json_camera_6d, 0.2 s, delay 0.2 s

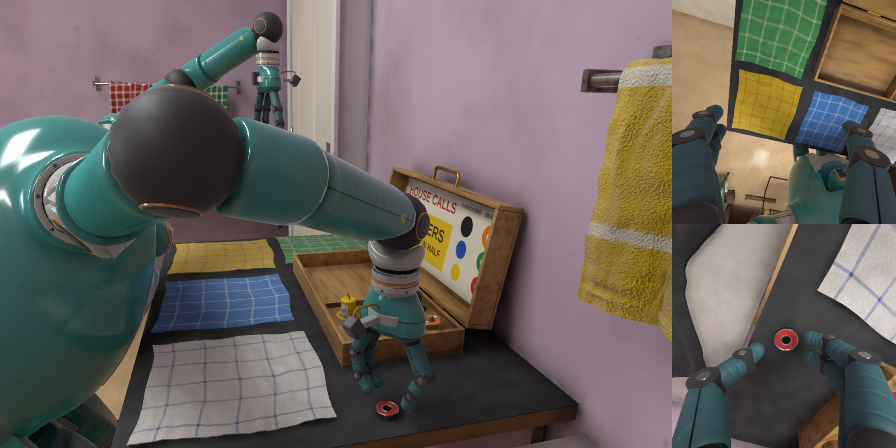R 72 223 626, -2 97 26, -70 -20 69, 43, tips 0 -31 145, 12 29 146, -12 29 147. L -166 -241 1170, -2 97 25, 45 23 -86, 126, tips 0 75 145, 12 -74 147, -12 -74 147. Base. Camera 413, 2 -97 -25
{"right": {"position": [0.072, 0.223, 0.626], "rotation": [-0.716, 0.172, -0.677, -0.698, -0.198, 0.688], "gripper": 0.043, "thumb": [0.000, -0.031, 0.145], "index": [0.012, 0.029, 0.146], "middle": [-0.012, 0.029, 0.147]}, "left": {"position": [-0.166, -0.241, 1.170], "rotation": [0.894, -0.098, 0.438, 0.448, 0.233, -0.863], "gripper": 0.126, "thumb": [0.000, 0.075, 0.145], "index": [0.012, -0.074, 0.147], "middle": [-0.012, -0.074, 0.147]}, "base": [0.000, 0.000, 0.000]}

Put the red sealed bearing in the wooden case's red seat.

{"right": {"position": [0.072, 0.233, 0.629], "rotation": [-0.716, 0.172, -0.677, -0.698, -0.197, 0.688], "gripper": 0.043, "thumb": [0.000, -0.031, 0.145], "index": [0.012, 0.029, 0.146], "middle": [-0.012, 0.030, 0.147]}, "left": {"position": [-0.166, -0.241, 1.170], "rotation": [0.894, -0.098, 0.438, 0.448, 0.233, -0.863], "gripper": 0.126, "thumb": [0.000, 0.075, 0.145], "index": [0.012, -0.074, 0.147], "middle": [-0.012, -0.074, 0.147]}, "base": [0.000, 0.000, 0.001]}
